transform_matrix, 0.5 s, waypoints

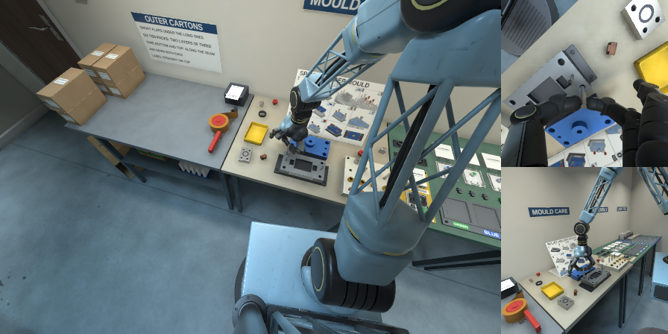R 565 114 79, 3 3 -100, 76 65 4, 5, tips 0 -17 157, 30 94 176, 0 11 159, -30 94 176. Base. Camera 7 213 788, 51 7 -86, 14 -99 0
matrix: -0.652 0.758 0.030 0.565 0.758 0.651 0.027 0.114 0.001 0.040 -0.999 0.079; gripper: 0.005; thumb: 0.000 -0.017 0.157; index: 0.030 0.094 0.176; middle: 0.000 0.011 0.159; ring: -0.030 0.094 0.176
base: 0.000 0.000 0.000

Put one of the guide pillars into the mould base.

matrix: -0.652 0.757 0.040 0.567 0.758 0.651 0.042 0.111 0.006 0.058 -0.998 0.060; gripper: 0.000; thumb: 0.000 0.000 0.147; middle: 0.000 -0.016 0.140
